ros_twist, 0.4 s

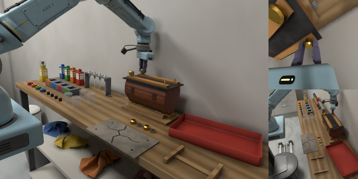R 681 -72 186, 0 1 -100, 38 92 1, 23. Base. Camera -27 -654 350, 72 63 -28, 67 -74 5

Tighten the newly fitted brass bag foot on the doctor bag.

twist: {linear: {x: 0.015, y: -0.019, z: 0.000}, angular: {x: 0.00, y: 0.04, z: -2.20}}
gripper: {position: 0.000}
cmd_vel: {linear: {x: 0.000, y: 0.000}, angular: {z: 0.000}}
